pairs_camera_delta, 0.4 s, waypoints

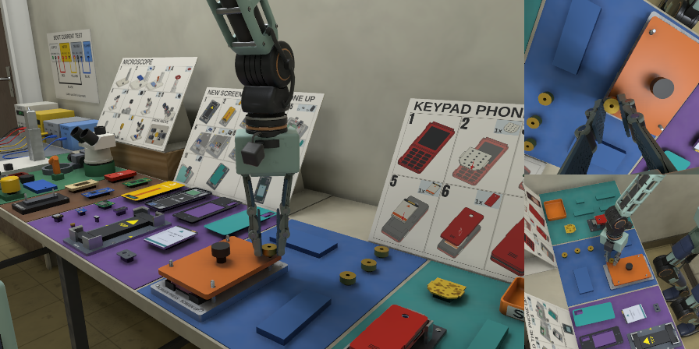R 11 109 716, 3 96 28, -100 3 -1, 23. Base. Camera 366, -3 -96 -27

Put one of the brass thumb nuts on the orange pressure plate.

position x=+0 y=+0 z=+0 rotation rx=+1.2 ry=+50.2 rz=+14.3 grip=-22 | base forward=+0 left=+0 turn_left=+0.0
